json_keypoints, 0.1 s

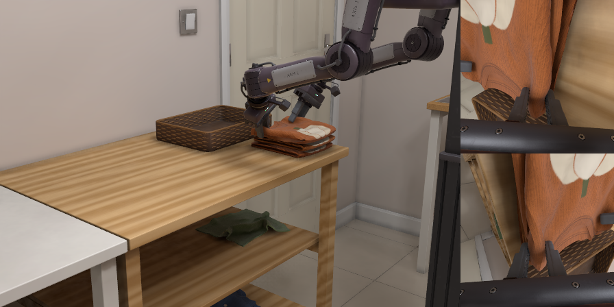R 508 -97 886, 26 48 -84, -1 87 50, 23. L 507 73 884, 26 -48 -84, 0 87 -50, 23. Base. Camera -591 1471 1341, 63 -72 -29, -75 -66 -1
{"right": {"points": [476.9, -155.0, 986.3, 508.3, -115.6, 875.3, 508.0, -78.4, 896.7]}, "left": {"points": [476.4, 131.5, 983.9, 507.0, 92.1, 872.7, 507.2, 54.7, 894.4]}, "base": [0.0, 0.0, 0.000]}

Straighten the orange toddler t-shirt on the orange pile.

{"right": {"points": [477.5, -152.6, 987.1, 508.8, -111.4, 877.1, 508.6, -77.6, 896.5]}, "left": {"points": [476.2, 128.4, 985.1, 506.9, 86.8, 875.1, 507.1, 53.7, 894.4]}, "base": [0.0, 0.1, 0.000]}
